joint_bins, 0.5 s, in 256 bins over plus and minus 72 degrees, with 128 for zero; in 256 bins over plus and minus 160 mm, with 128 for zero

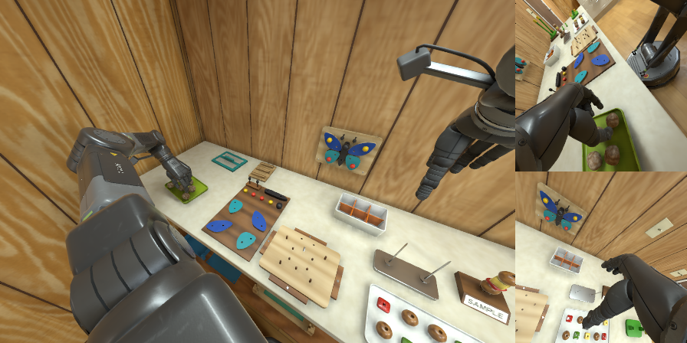R joints 119 14 -81 95 -98 97 -99, 434 31 392, 0 0 -100, 100 0 0, 96, tips 15 -12 123, 21 106 124, 4 106 125, -13 107 122, -28 104 102. L joints 13 96 -55 45 154 -91 -134, 182 692 69, 0 0 -100, -30 95 0, 24, tips 15 -19 124, 15 -74 125, 6 -44 74, -10 -40 66, -21 -39 60. Torso joints 341. Base. Head 47 38. Camera 55 67 586, 53 58 -62, 73 -68 -1

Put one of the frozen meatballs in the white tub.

128 128 128 128 128 128 128 255 128 128 128 128 128 128 128 128 128 128 128 128 128 128 128 128 120 129 123 125 131 128 39 128 123 128 128 134 128 128 128 128 128 128 128 128 128 128 128 128 128 128 128 128
